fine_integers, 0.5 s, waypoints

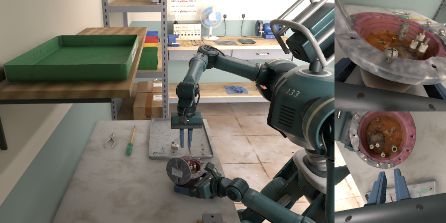R 451 -36 146, 0 0 -100, 100 -3 0, 16. L 450 27 22, 70 -65 -29, -68 -74 1, 110. Base. Camera 568 956 703, -5 -92 -39, -100 5 -1
45148,-3569,14611,22499,21922,94,1573,45046,2653,2235,20671,-7972,15348,11000,0,0,0

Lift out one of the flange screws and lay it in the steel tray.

45165,-3585,14618,22502,21924,99,1573,45047,2656,2232,20672,-7974,15349,8740,-1,0,0
